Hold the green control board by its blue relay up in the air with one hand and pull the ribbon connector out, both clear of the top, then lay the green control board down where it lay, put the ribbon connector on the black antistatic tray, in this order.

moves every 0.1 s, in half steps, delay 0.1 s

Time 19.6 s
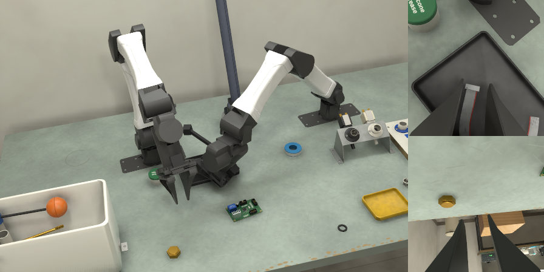C538 R468722470524579444591501541028 L475734520450580534552497585030

L539406482
L547406487
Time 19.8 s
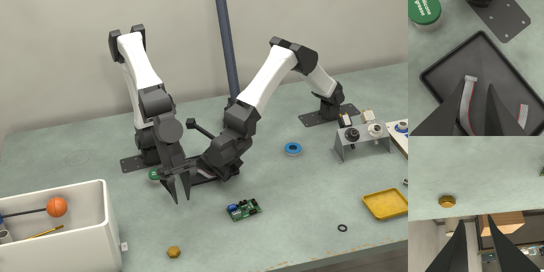C538 R468722470524579444591501541028 L479726518449580533552497586030

L544418493
L537432494
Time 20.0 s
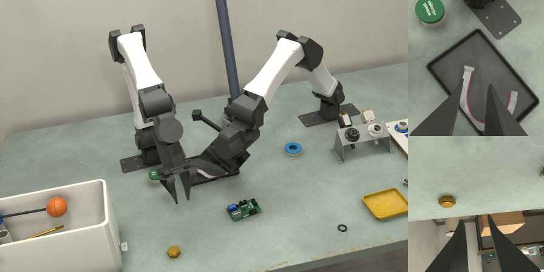C538 R468722470524579444591501541028 L484719518449580533552498586030

L521454495
L509472497
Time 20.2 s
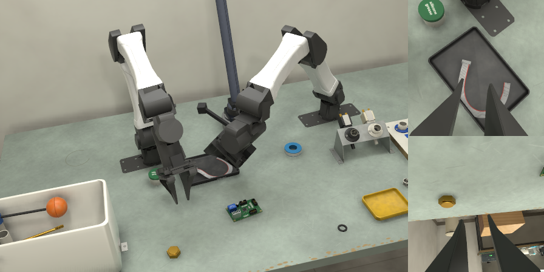C538 R468722470524579444591501541028 L487716517449580533552498586030

hold
hold
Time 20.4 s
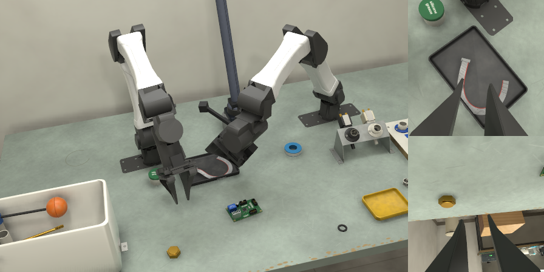C538 R468722470524579444591501541028 L487716517449580533552498586030

hold
hold
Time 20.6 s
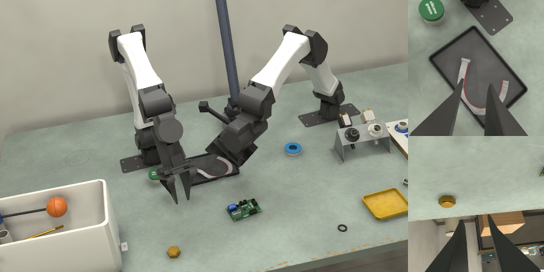C538 R468722470524579444591501541028 L487716517449580533552498586030

hold
hold
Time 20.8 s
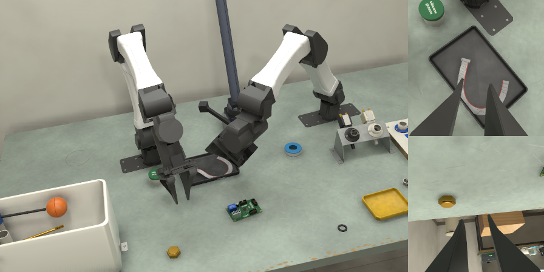C538 R468722470524579444591501541028 L487716517449580533552498586030

hold
hold
